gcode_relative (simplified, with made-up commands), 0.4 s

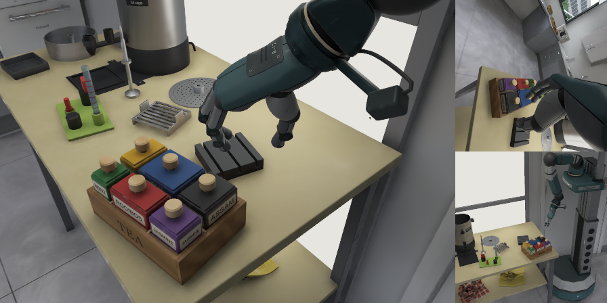R 334 166 212, 25 -20 -95, 57 82 -2, 47, tips 15 16 125, 24 78 125, 6 78 125. Camera 37 368 473, 68 -39 -62, -50 -87 -1

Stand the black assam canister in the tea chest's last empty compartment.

M2
